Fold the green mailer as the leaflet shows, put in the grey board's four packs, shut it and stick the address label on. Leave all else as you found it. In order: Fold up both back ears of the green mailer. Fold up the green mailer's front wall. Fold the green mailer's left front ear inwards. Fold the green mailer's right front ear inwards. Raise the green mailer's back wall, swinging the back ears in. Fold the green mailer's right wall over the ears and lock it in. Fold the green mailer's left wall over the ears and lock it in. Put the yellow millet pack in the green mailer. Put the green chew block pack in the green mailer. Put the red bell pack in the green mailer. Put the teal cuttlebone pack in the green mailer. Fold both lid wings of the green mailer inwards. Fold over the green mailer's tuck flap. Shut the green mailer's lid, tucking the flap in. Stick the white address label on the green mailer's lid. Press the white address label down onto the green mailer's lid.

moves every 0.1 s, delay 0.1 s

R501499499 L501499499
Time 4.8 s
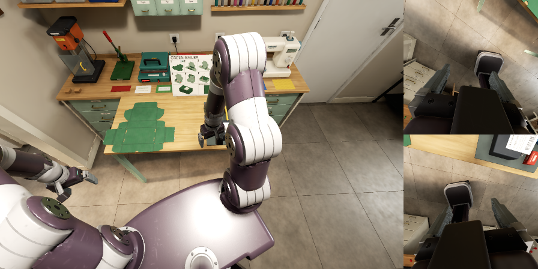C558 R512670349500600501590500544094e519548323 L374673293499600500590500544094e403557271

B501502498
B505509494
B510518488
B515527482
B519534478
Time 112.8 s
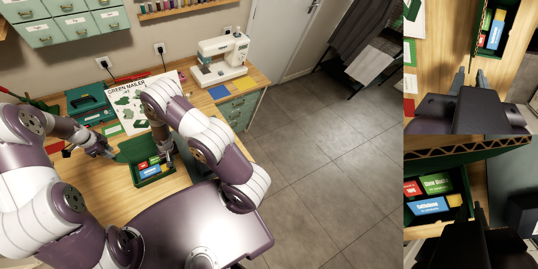C558 R460698337500600500589500545019e476574323 L396667329516598507544500410029e413560287

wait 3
R502500500
hold
R501499500
hold
R501504499
R501513498
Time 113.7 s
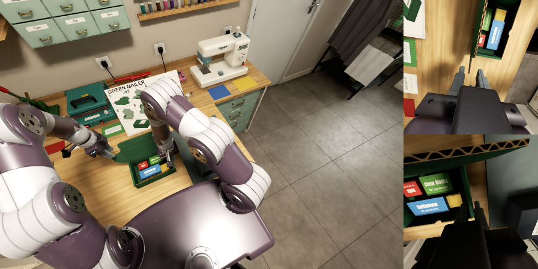C558 R460698337500600500589500545019e476574323 L396667329516598507544500410029e413560287

R501522498
R501528498
R501527498
R501521499
R501513499500500500510
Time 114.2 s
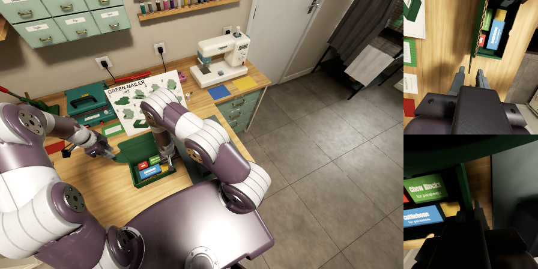C558 R460712336500600500589500545019e472587326 L396667329516598507544500410029e414560286

R501505500
hold
hold
R501499499500500501508
hold
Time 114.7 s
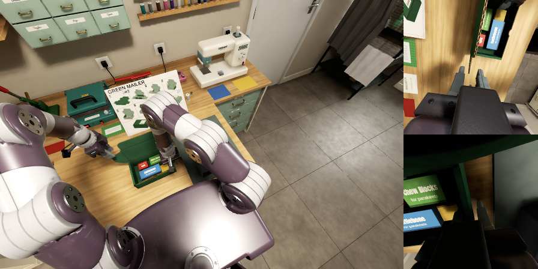C558 R460714336500600500589500545037e472588326 L396667329516598507544500410029e413560287

hold
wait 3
R501498500500500500491
R501495500
R501485499500495500500
R501470499500485502500
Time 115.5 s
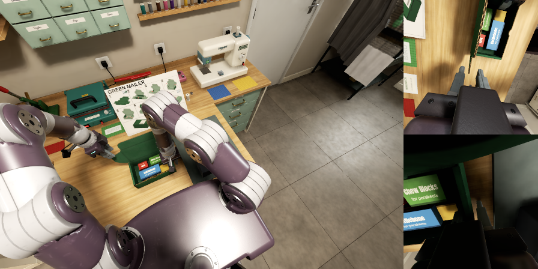C558 R460712336500600500589500546028e473586326 L396667329516598507544500410029e413560286

R500457500500476503500
R500447501500470504500
R501441504499466504500
R501442508499465503503
R499448517500462504500
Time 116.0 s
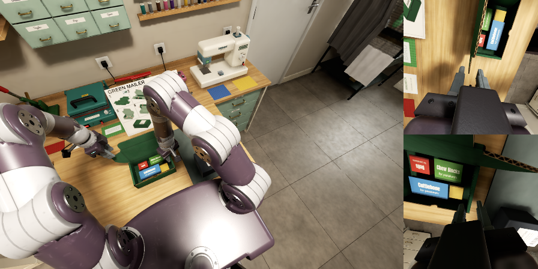C558 R460686338494600499556505583028e484562321 L396667329516598507544500410029e413560287

R496459526501458505500
R493471534501454506500
R491480539502452507500
R493487536503457507500
R495491527503468505500
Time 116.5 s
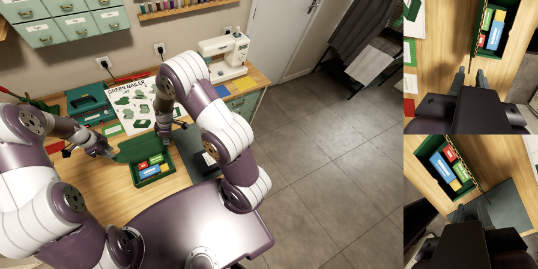C558 R457670352487599494486504599031e492558324 L396667330516598507544500410029e413560287

R497495515502482503500
R499497506501493502500
hold
R501499499
hold
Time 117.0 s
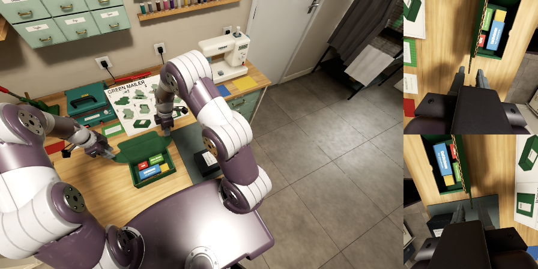C558 R455667360484598492455500589031e493560327 L396667329516598507544500410029e413559286

hold
R499513498 L503513501
R497526496500500500493 L505526501500499500495
R497526497 L505525501
R498516499501500500476 L503516501500500500476
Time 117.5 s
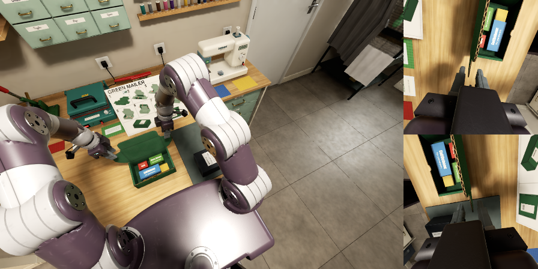C558 R454674359485598492455500589024e490565330 L397674330516598507545499411024e412565290

R500507498 L503507500
R501503497500500500500 L503503498
hold
R500503499500502500500 L502503500500498500500
R501503496500514500500 L503503497500487500500
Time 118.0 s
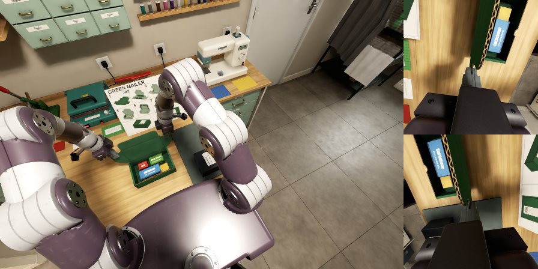C558 R453677360484598493455500589002e489566331 L397677331516598508545500411002e411566291

R502503492500527500500 L506503494500473500500
R502503488500540499500 L509503492499459500500
R501503486499549499500 L511503492499450500500
R499503486499551499500 L512503494499448500500
R498503487499550499500 L513503496499450500500
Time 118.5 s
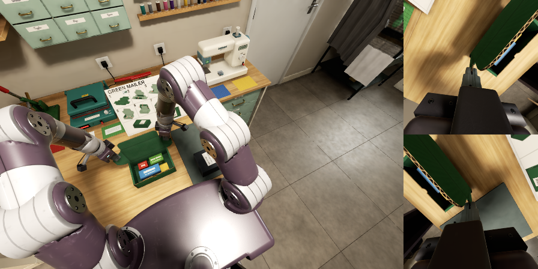C558 R454677356482598503510499599002e489562326 L399677328509598516585501448002e414562288

R496503489498545499500 L511503498499455500500
R495503491498540500500 L510503500499460499500
R495503492499537500500 L509503501499462499500
R495503493499536500500 L508503502499463499500
R495503494498534500500 L507503503499466499500
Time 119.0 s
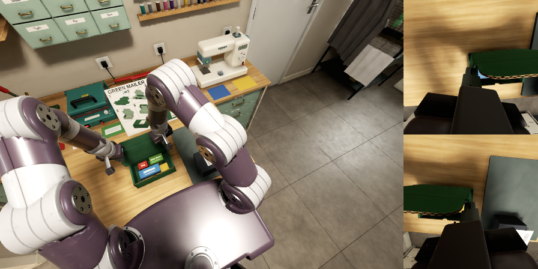C558 R450677351490598516582499557002e483561319 L405677327494598517595501532002e422557292

R495503494498533499500 L507503503500467499500
R496503495499528499500 L506503502500471500500
R498503496499521500500 L504503501500478500500
R502503498498502500500 L500503499500498499500
R507503499498478500514 L495503496500522499514
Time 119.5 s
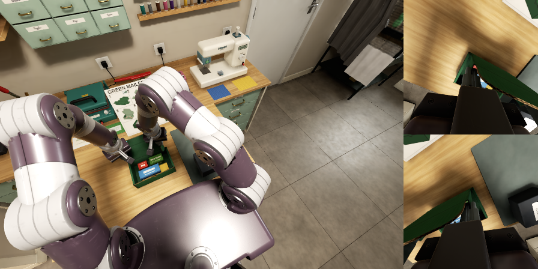C558 R447677350497598518599500513002e480562317 L408677329487598512570500572002e426558293

R510501501499466499500 L492501494499534500500
R509497503500464500500 L491496495499536500500
R508492503500464500510e506495504 L492492495500536500510e490497487
R510484503500462500500e514486507 L492484494501538500500e493495480
R512476503499460500508 L492476494501540500508
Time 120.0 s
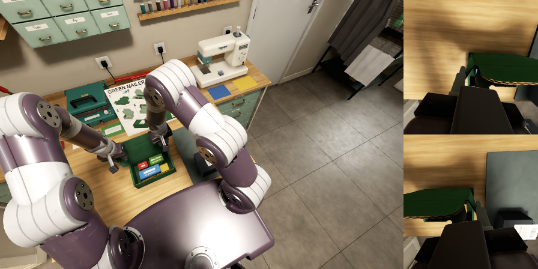C558 R452675350488598513573499568026e487557319 L405675326497599517598500518026e421555287

R511481505499464504500 L490480496503536498500
R509494508499471509500 L489494498505529495500
R508502510499475511500 L488501500507525493500
R508503511499475512500 L488503500509524492500
R509506510500470515500 L487506500511529491500
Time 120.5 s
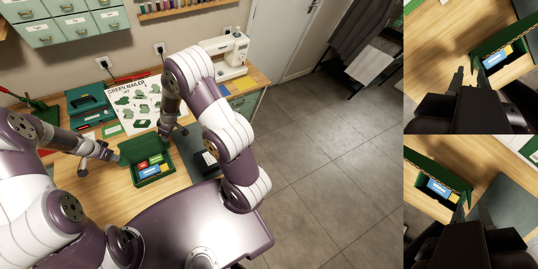C558 R457670355472596501524506597034e497556326 L398669325515596523592495461034e412558281

R509511512500465519500 L485511500513535490500
R507519513501463522500 L486518501515537489500
R503528512501465523500 L489528504515535491500
R501527507501474518500 L494529504512527494500
R501516502501487510500 L499517501507514497500
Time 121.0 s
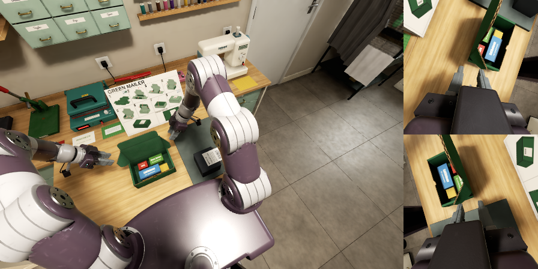C558 R460678361449583478466504594034e504571341 L392677326545586525555496417034e397574283

L501503499
hold
hold
hold
hold
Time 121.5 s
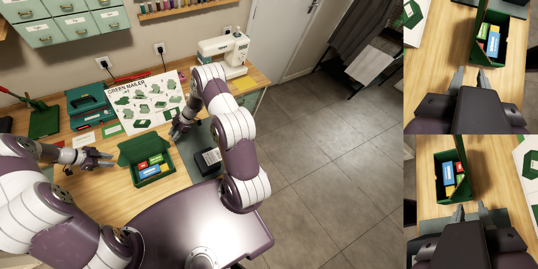C558 R460682361445579473455500590034e505577345 L391682327550583525545500410034e394580284

R499500501 L500500501
R500500500 L500500501
hold
hold
hold
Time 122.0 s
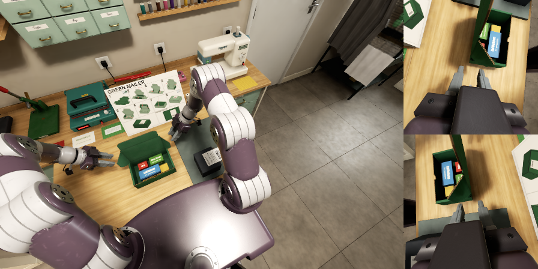C558 R460683362445579473456500590034e505578344 L391682327550583525545500411034e394580284

R488503492 L514503505502500497500
R477506484 L526506510503500494500
R476505483 L527505510502500495500
R480501487500500500497 L523501509501500498497
R486499490 L518499506
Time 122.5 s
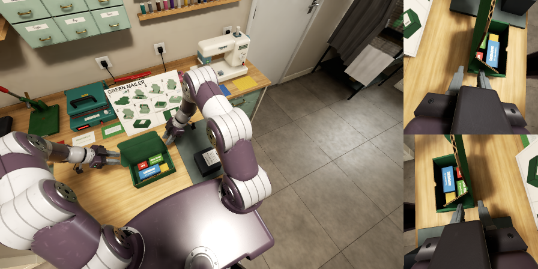C558 R451685356445579472455500589031e499579342 L401684332555579527545500410031e398582287

R490499491500500500497 L515499503500500499497
R494499494 L510499502
R496499496500500501493 L506499501501500500493
R497499499 L502499501
R498500501500500500497 L501499502
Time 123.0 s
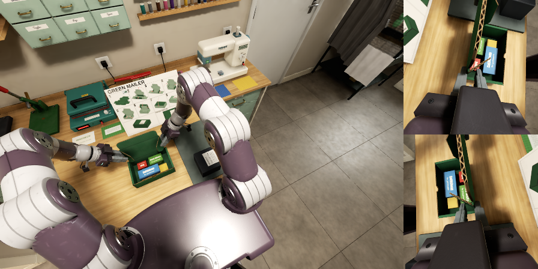C558 R447684353445579472455500589021e496579340 L405684333555579527544500410021e399582288

R499500502500500500490 L500499502
hold
R501500499500501500509
R501500499500501500494 L501499500500500500490
R500499500500500500478 L501499500500500500490
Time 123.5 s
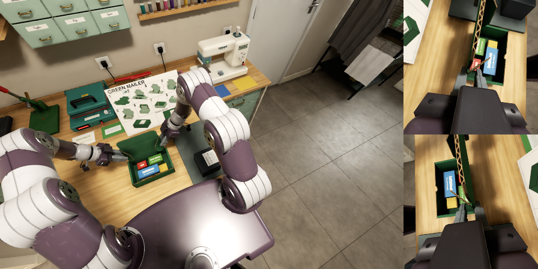C558 R447684354445579473456500590007e496579340 L405684333555579527544500410020e399582289

R500499500 L501499501500500500490
L501499500500500500494
L501499500500500500494
hold
hold
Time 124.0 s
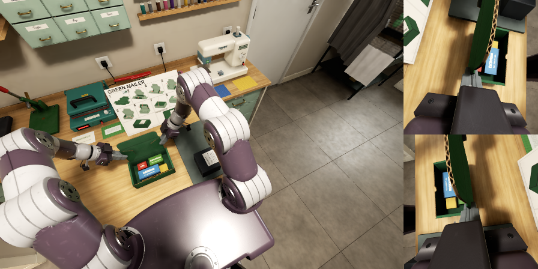C558 R447684354445579472455500589003e496579340 L404684334556579526544499410005e399582289

hold
L501499499501499500490
hold
hold
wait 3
R502498498 L502499499
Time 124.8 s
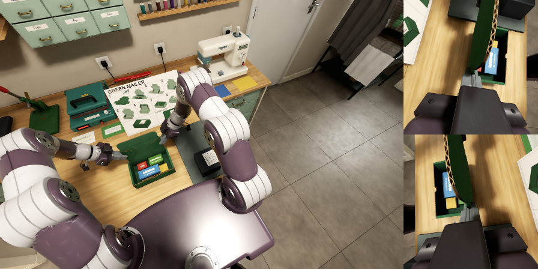C558 R447684354445579472455500589003e496579340 L404684334556579526543500410004e399582289

L502498498
R501498498
hold
hold
R501499495500502501510
R502499491500502501526
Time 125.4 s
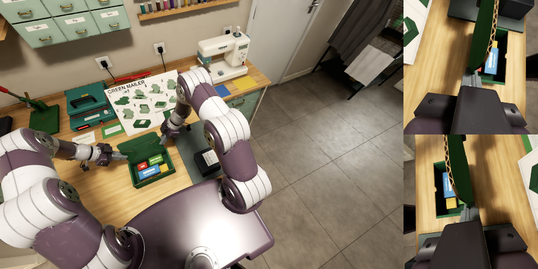C558 R447684354445579472455500589003e496578339 L405684333556579526543500410004e399582288

R503499491 L501499500
R506499493500501500505
R511500500
R517500508499500500493
R525499514
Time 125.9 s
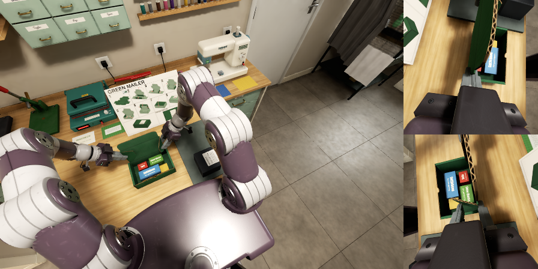C558 R449684352444579474457499590035e497577339 L405684333556579526543500410003e400582289

R529496518500500499500
R515479521504500493500
R497462522507499486500
R480454518510500483500 L500499499500500500500
R469456513512500482517
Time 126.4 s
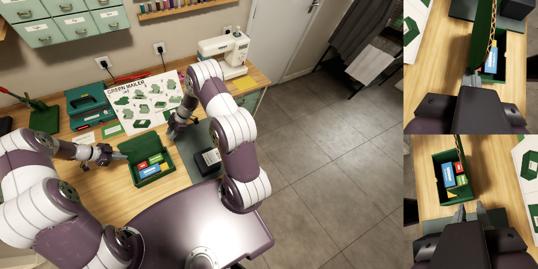C558 R456674362455587479457500590028e500567336 L405684333555579527544500410003e399582288

R460464505514500483500
R454472498515501485500
R451481488512501489500
R447489478507501495500 L505499500
R452500474
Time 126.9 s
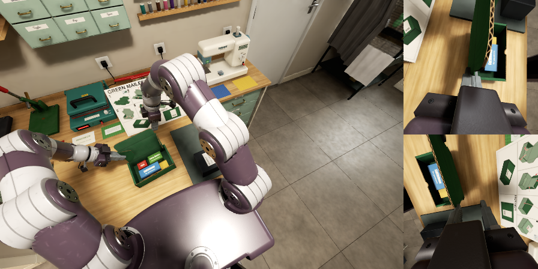C558 R434659362480598501456490589045e485562322 L404684333556578528545500410003e400582289

R463501475
R484498477
R502494477
R512497475499500500500
R514503472497500499500
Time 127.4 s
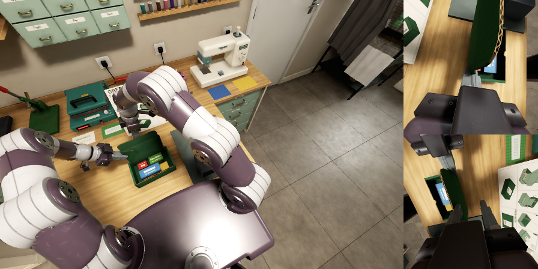C558 R423658350479598503457489589044e481560315 L405684333556578527543500410004e400582288

R513512473495500497500
R512521476493500496500
R509527483491500496500
R507529490491500496500
R505525496492500496500
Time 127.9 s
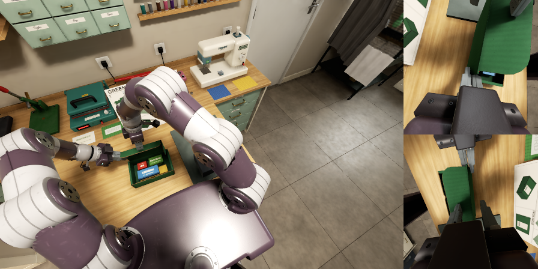C558 R427666340484598493457499590044e478564316 L405684333555579526542501409005e400582289

R504519498494500497500 L500498501499497500510
R503512498 L500498498499498500509
L501498494499499499514
L502499492
R501500500 L501499491500499500518
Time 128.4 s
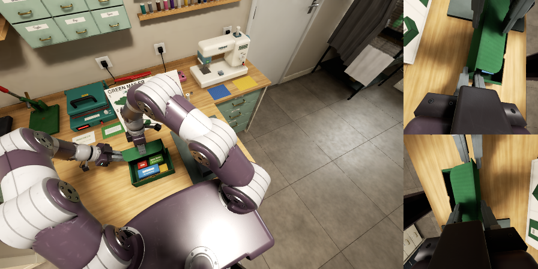C558 R428673339488598487457507590045e476568318 L405684332556579526543500410029e399581288

L493499492
R501500500 L483499493500500500494
L474499492499500502500
L470501492498500504500
R502501498 L477506506496500508500
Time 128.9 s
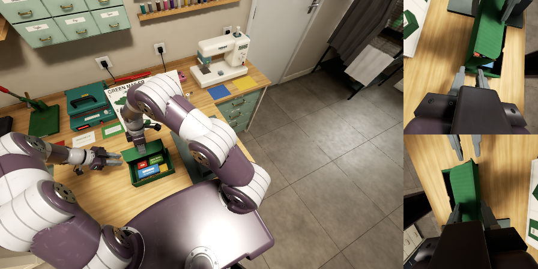C558 R428672339488598487457507590045e476568318 L396684328554580526544500410028e395582285

R503502497 L490513523495500511500
R504503496501500501500 L501516531496500510500
R505504494 L509517530497500507500
R505504493502500501500 L519517525498500504500
R505505492503499501500 L527517520499500503500
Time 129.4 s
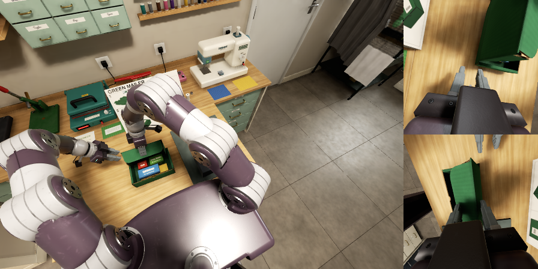C558 R429673337487598488457506590045e477567316 L394692339543588520544499410028e400590294

R506506491502499501500 L532516516500500503500
R507507490502500501500 L534515514500500503500
R507508490503500502500 L536515513499500503500
R507510489504500502500 L535514512
R508512488504500502500 L532511511500500501500
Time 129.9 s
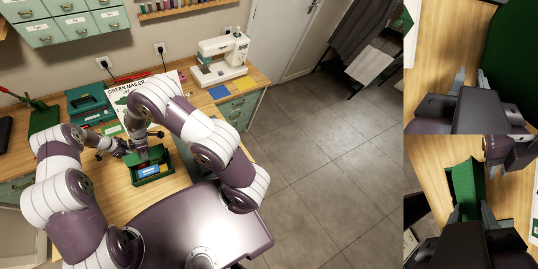C558 R431676332484598493457500590045e477565313 L411701348539590518543499410028e410594302

R508513488505500502500 L528509508
R507514489505500502500 L520507502
R506513491505500502500 L512504497
R505512492505500502500 L507502495
R505512493504500502500 L505502494
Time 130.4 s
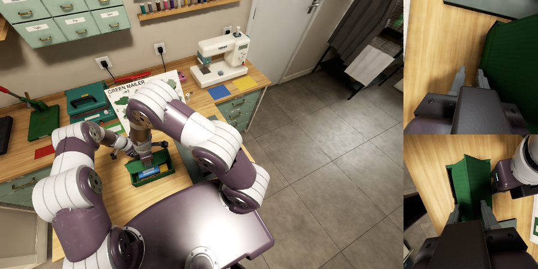C558 R433682327480598502457489590046e475566309 L421705350538591518543500410028e415595305

R504508496503500501500 L504502494500500500500
hold
hold
hold
R500504501501502501500
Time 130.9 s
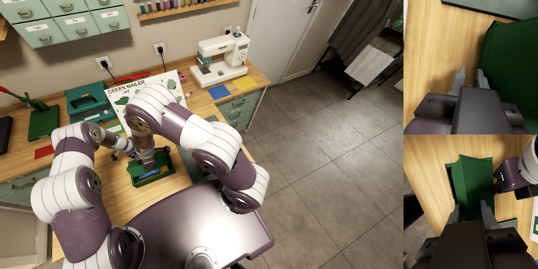C558 R434685325479598505457486589045e474567308 L421705349538591518543500410028e416595304

R501507500502504501500 L503501497
R501510499503503501500
R502512498504501502500
R501511498504500502500
R501510498503500501500
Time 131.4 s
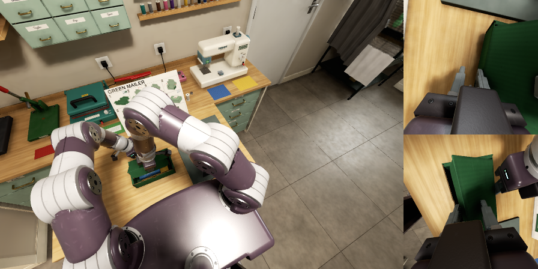C558 R435689324477597510461481590047e472569307 L421705350538591519543500410027e416595305

R501511499
R501512499
R501511499
R501509498
R502507496
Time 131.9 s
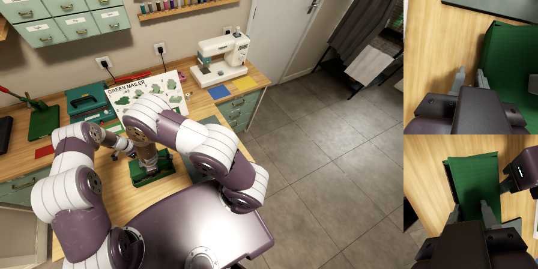C558 R436693323476596513461479590046e471573306 L421705350538591519544501410027e416595305

R502507495
R503506493
R504506492499500500511
R504509491
R504511491499500500533
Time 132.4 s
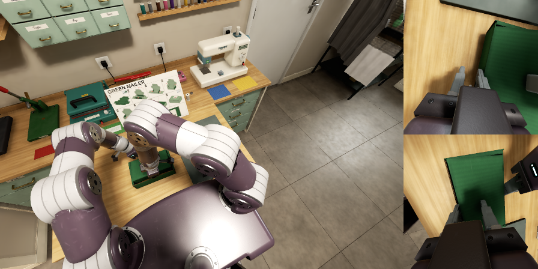C558 R437697319476596513461479590057e471576303 L422705349538591518544500410028e416595304

R503511493
R502509496
R502509497
R502509497
R501507498
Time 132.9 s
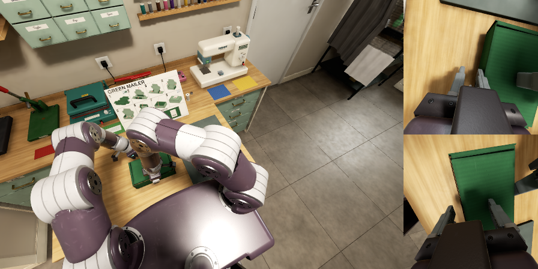C558 R438702317476596512461479590080e471581302 L422705349538591518544500410028e416595304

R501504498
R501503499
R501503499499500499500
hold
hold
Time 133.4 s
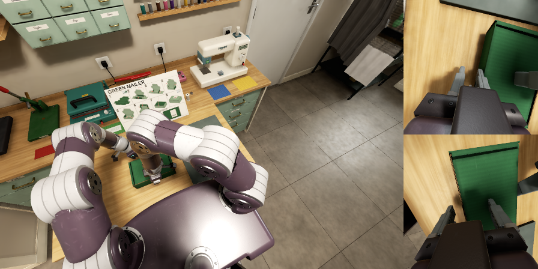C558 R438703317475596513461478590080e470581303 L422705349538591518544500410028e416595305

R501485500503500511500
R502467500507500522500
R514456504509494526500 L497488500501500499500
R532457509510487524500 L492475499502501497500
R547468514509480515500 L487468493503501494500
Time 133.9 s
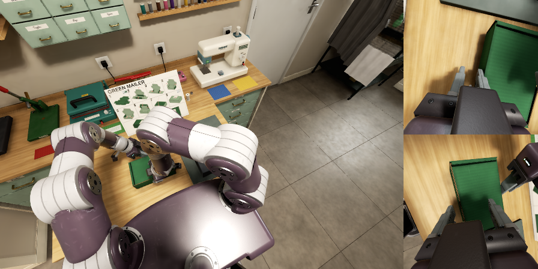C558 R442690319448583520465458584080e485573303 L421702349539590519543500410028e414592303

R558481518508475505464 L484468483503501492480
R562490520509473500500e562493540 L486478469503502492500e488489490
R564493520509473499500 L490489458503502492500
R564494520510473499500 L494496460503501494500
R564495520510472500500 L496498469502501496500
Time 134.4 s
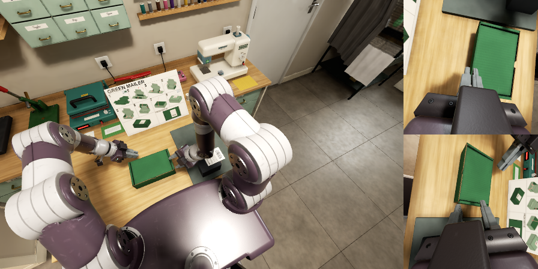C558 R473681329435576505437443553044e516568324 L413691335551583523541500409006e404583292

R566497522510472500500 L498500481500501497500
R567499523510472500500
R566500523510473501500
R566501523510472502500 L501499499
R566502522510472502500
